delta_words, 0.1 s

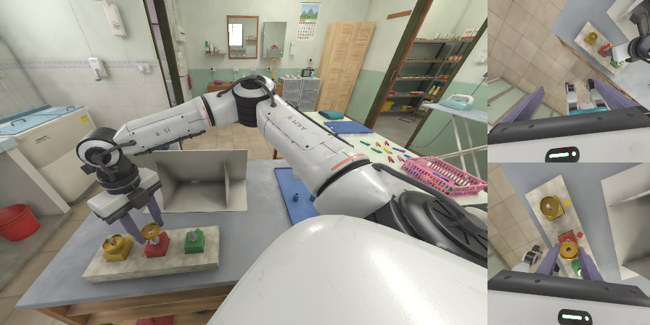R -258 406 264, 0 100 0, 46 0 89, 47. L -348 146 45, 0 100 0, 62 0 78, 128. Base. Head -52 34. Camera 538, 0 57 83, 100 0 0

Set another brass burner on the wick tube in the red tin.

R ccw 27 close 8 L right 0 B500500500 E500500
